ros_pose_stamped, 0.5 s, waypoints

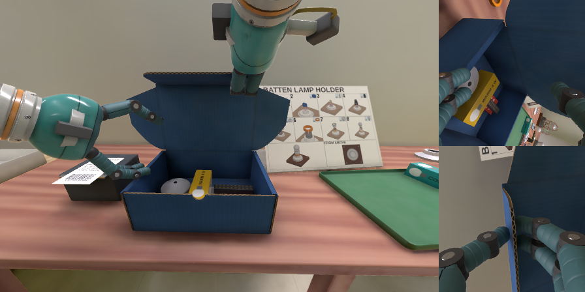R 503 -27 273, 93 2 -36, -36 1 -93, 3, tips 0 -10 144, 12 10 146, -12 10 147. L 471 158 146, 72 -50 -49, 40 -28 87, 86, tips 0 51 146, 12 -51 146, -12 -52 147. Base. Head 2 22. Camera 200 3 254, 93 3 -38, 4 -100 0
right_pose: {position: {x: 0.5028, y: -0.0266, z: 0.2726}, orientation: {x: -0.584, y: 0.584, z: -0.390, w: 0.407}}
right_gripper: {position: 0.0033}
right_thumb: {thumb_x: 0.0000, thumb_y: -0.0100, thumb_z: 0.1442}
right_index: {index_x: 0.0115, index_y: 0.0104, index_z: 0.1462}
right_middle: {middle_x: -0.0115, middle_y: 0.0103, middle_z: 0.1473}
left_pose: {position: {x: 0.4708, y: 0.1576, z: 0.1464}, orientation: {x: 0.764, y: 0.400, z: 0.233, w: 0.449}}
left_gripper: {position: 0.0858}
left_thumb: {thumb_x: 0.0000, thumb_y: 0.0510, thumb_z: 0.1457}
left_index: {index_x: 0.0115, index_y: -0.0514, index_z: 0.1464}
left_middle: {middle_x: -0.0115, middle_y: -0.0524, middle_z: 0.1467}
base: {forward: 0.0000, left: 0.0000, turn_left: 0.000}
head: {pan: 0.036, tilt: 0.386}

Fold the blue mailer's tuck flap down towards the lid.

right_pose: {position: {x: 0.5062, y: -0.0596, z: 0.2931}, orientation: {x: -0.588, y: 0.586, z: -0.389, w: 0.399}}
right_gripper: {position: 0.0770}
right_thumb: {thumb_x: 0.0000, thumb_y: -0.0510, thumb_z: 0.1445}
right_index: {index_x: 0.0115, index_y: 0.0478, index_z: 0.1463}
right_middle: {middle_x: -0.0115, middle_y: 0.0479, middle_z: 0.1466}
left_pose: {position: {x: 0.4751, y: 0.1677, z: 0.1823}, orientation: {x: 0.763, y: 0.404, z: 0.233, w: 0.447}}
left_gripper: {position: 0.0929}
left_thumb: {thumb_x: 0.0000, thumb_y: 0.0513, thumb_z: 0.1456}
left_index: {index_x: 0.0115, index_y: -0.0565, index_z: 0.1460}
left_middle: {middle_x: -0.0115, middle_y: -0.0574, middle_z: 0.1453}
base: {forward: -0.0004, left: 0.0000, turn_left: 0.000}
